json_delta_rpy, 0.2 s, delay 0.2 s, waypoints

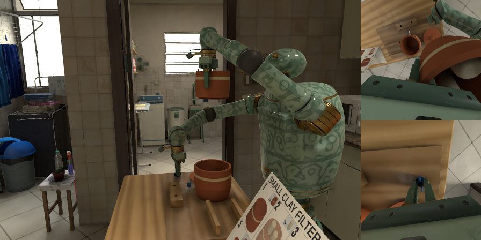R 556 -181 28, 0 -1 -100, 17 -98 1, 17. L 421 -57 491, 3 5 -100, -48 -88 -5, 10. Base. Camera 635 1065 540, -8 -98 -18, -100 8 -2

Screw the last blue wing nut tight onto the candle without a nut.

{"right": {"position": {"x": -19.2, "y": 8.7, "z": 36.6}, "rotation": {"roll": 5.3, "pitch": 2.8, "yaw": 4.1}, "grip": 0.00}, "left": {"position": {"x": -2.0, "y": -1.4, "z": 5.2}, "rotation": {"roll": -2.0, "pitch": 0.1, "yaw": -0.2}, "grip": 0.00}, "base": {"forward": -0.5, "left": 0.3, "turn_left": 0.0}}
